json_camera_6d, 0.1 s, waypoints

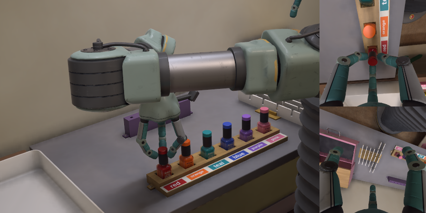R 433 -242 1247, 7 91 41, -91 22 -34, 142, tips 0 -82 147, 71 41 147, -71 41 147. L 6 101 1077, 7 91 40, 86 15 -49, 26, tips 0 21 146, 19 -10 146, -18 -10 146. Base. Camera 616, -6 -91 -41
{"right": {"position": [0.433, -0.242, 1.247], "rotation": [0.401, 0.348, -0.848, -0.914, 0.218, -0.343], "gripper": 0.142, "thumb": [0.000, -0.082, 0.147], "index": [0.071, 0.041, 0.147], "middle": [-0.071, 0.041, 0.147]}, "left": {"position": [0.006, 0.101, 1.077], "rotation": [0.511, -0.380, 0.771, 0.857, 0.155, -0.492], "gripper": 0.026, "thumb": [0.000, 0.021, 0.146], "index": [0.019, -0.010, 0.146], "middle": [-0.018, -0.010, 0.146]}, "base": [0.000, 0.000, 0.000]}

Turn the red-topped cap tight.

{"right": {"position": [0.434, -0.242, 1.247], "rotation": [0.401, 0.349, -0.847, -0.914, 0.217, -0.343], "gripper": 0.142, "thumb": [0.000, -0.082, 0.147], "index": [0.071, 0.041, 0.147], "middle": [-0.071, 0.041, 0.147]}, "left": {"position": [0.007, 0.101, 1.078], "rotation": [-0.383, -0.354, 0.853, 0.922, -0.210, 0.326], "gripper": 0.033, "thumb": [0.000, 0.024, 0.147], "index": [0.022, -0.012, 0.147], "middle": [-0.021, -0.012, 0.146]}, "base": [0.000, 0.000, 0.000]}
